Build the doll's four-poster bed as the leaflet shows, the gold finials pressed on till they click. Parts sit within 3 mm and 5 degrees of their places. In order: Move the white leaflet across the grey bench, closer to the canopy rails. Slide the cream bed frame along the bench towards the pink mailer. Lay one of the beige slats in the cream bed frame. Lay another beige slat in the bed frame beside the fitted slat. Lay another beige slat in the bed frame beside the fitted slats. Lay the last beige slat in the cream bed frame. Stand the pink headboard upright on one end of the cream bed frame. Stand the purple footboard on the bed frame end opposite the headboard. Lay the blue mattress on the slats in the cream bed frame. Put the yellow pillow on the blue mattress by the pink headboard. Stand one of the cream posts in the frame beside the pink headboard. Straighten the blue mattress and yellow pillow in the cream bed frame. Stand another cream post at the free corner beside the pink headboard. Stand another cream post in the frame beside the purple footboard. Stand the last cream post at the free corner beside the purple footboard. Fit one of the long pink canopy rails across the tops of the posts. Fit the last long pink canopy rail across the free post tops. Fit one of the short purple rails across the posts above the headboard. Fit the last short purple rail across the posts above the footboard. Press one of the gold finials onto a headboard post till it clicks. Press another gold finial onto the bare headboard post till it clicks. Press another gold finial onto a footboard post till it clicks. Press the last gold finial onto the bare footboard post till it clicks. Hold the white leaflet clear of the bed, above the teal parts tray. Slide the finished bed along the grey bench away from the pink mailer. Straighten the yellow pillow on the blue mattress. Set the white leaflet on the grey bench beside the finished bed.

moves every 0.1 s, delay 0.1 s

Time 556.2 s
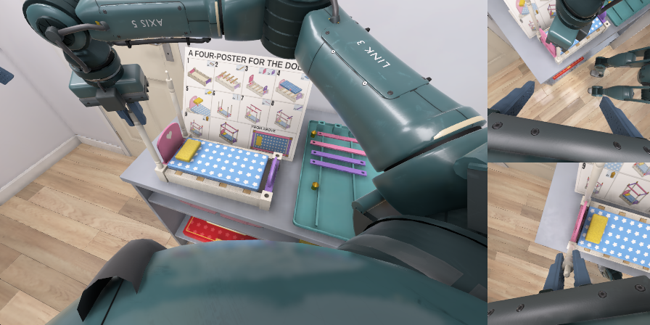C549 R436564340494597525598500521015e514511329 L406532313541589518540500408110e373509234 E473549

hold
R500503500501500500516
hold
hold
hold
hold
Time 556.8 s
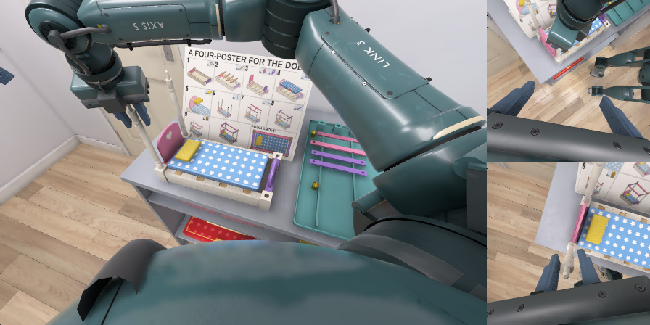C549 R436565340494596526598500521031e514511329 L406532313541589518540500408110e373509234 E473549

hold
hold
hold
hold
R500490500
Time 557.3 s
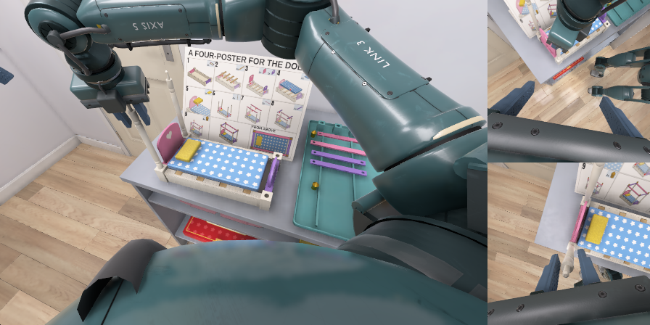C549 R436565340494596526598500521031e514511329 L406532313541589518540500408110e373509234 E473549

R501479501
R505468503498503500500
R510465506496507500500
R515478511494511500500
R520498514492515500506
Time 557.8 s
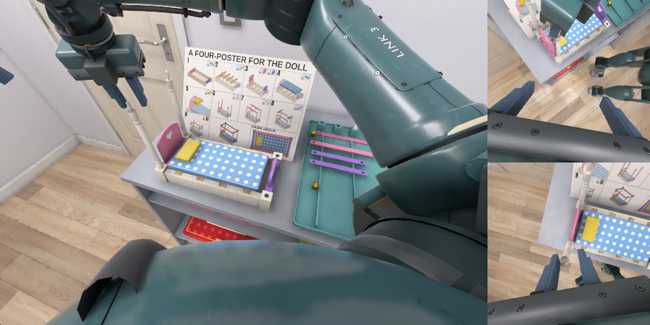C549 R440551343496598522599501512031e516506328 L406532313541589518540500408110e373509234 E473549

R523516516491517500500
R523527515492517500512
R522537514492516500500
R521545513492516500508
R517550512494513500500
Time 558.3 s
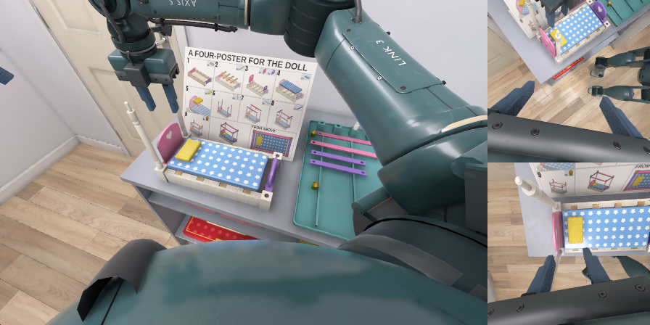C549 R450564350500600508599501484051e523512333 L406532313541589518540500408110e373509234 E473549

R513552510495510500503
R509550506497507500500
R506546503498504500500e503520503
R502536501
R501524501
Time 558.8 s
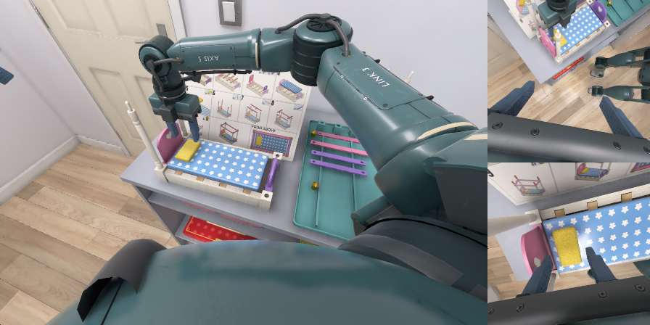C549 R456590353501600500595499470056e528526336 L406532313541589518540500408110e373509234 E473549

R500512500
hold
hold
hold
R498504499500501501500
R496509497499501501500
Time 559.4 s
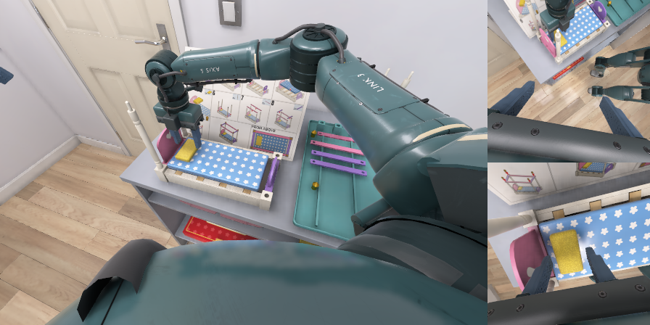C549 R456594353500600501595500470056e528529336 L406532313541589518540500408110e373509234 E473549

R497512497
R498511499
R500510499
R500509499
R500505500
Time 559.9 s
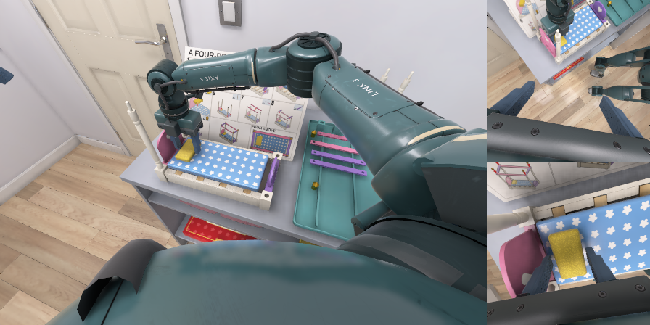C549 R455600352500600500595500469056e527532336 L406532313541589518540500408110e373509234 E473549

hold
R500500500
R500500500500500500460
R500500500500500500460
R500500500500500500460
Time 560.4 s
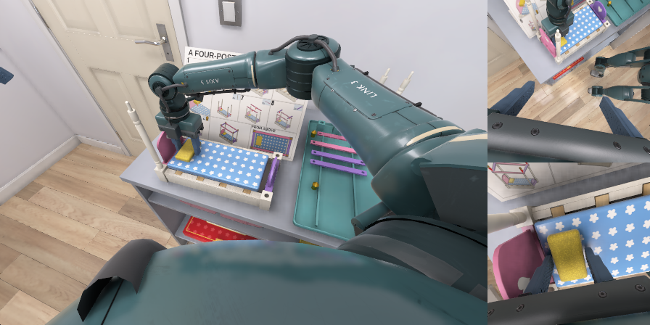C549 R455601353500600500595500469049e526532336 L406532313541589518540500408110e373509234 E473549

R500500500500500500490
R500500500500500500490
R501501500500500500490
R502501500
R504501501
R504501501
hold
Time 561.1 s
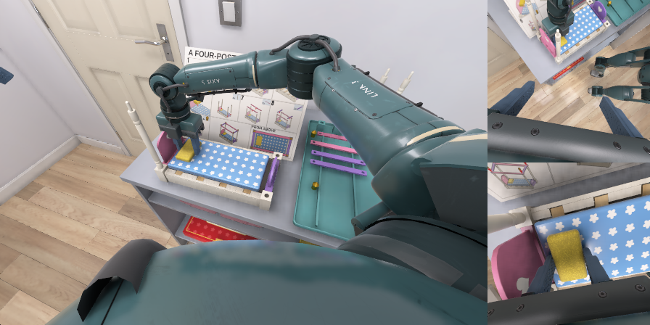C549 R455601353500600500595500469047e527532336 L406532313541589518540500408110e373509234 E473549

hold
hold
R501498500
R500495500
R499495501
R498496500
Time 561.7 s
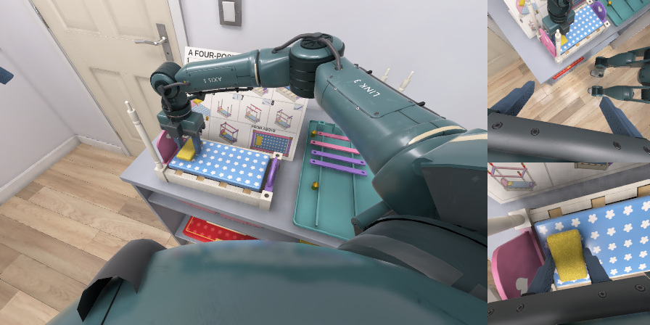C549 R456600353500600500595500469047e528531336 L406532313541589518540500408110e373509234 E473549

R497498500
R496500500
R497502500
R498503499
hold
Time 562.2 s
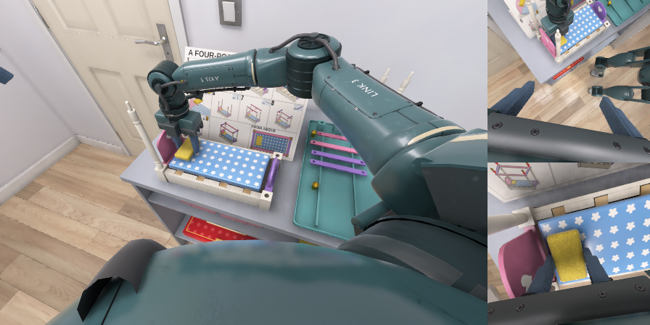C549 R455600353500600500595500469047e527532336 L406532313541589518540500408110e373509234 E473549

R500501500
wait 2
R500502500
R500503500
hold
R500501500
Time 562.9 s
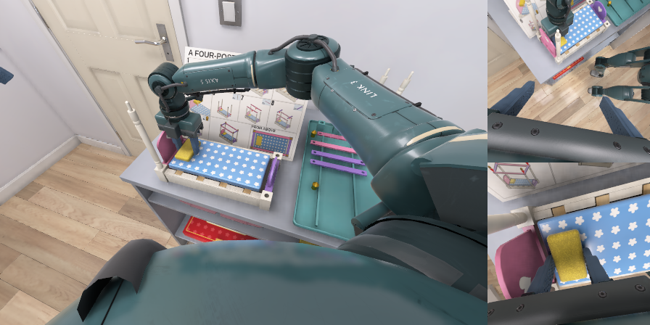C549 R454601353500600500595500469047e526532336 L406532313541589518540500408110e373509234 E473549

hold
hold
R500501500500500500510
R500501500500500500509
hold
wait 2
